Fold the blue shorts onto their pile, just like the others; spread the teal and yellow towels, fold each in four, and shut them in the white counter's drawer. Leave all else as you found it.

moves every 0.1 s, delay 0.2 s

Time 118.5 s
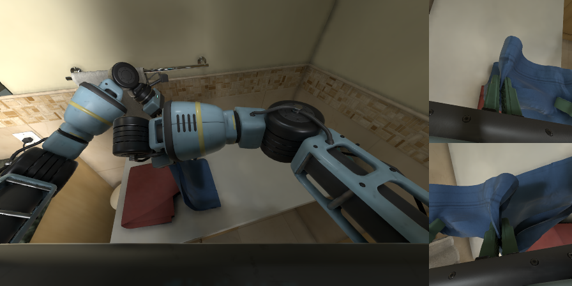C546 R467597332515582555527550418006e535548302 L462589363554583510523497403005e400573294 E500546

B499504499
hold
hold
hold
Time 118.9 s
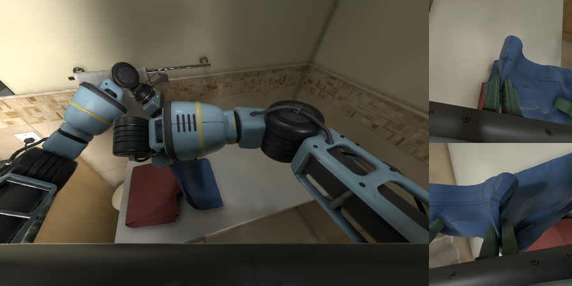C546 R467597332515582555527550418006e536548302 L462589363554583510523497403005e400573294 E500546

hold
hold
hold
hold
hold
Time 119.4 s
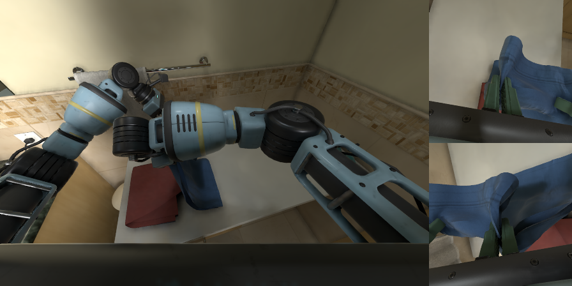C546 R467597332515582555527550418006e536548302 L462589363554583510523497403005e400573294 E500546

B499503500
B498507500
B496513500
B495518500
B494522500
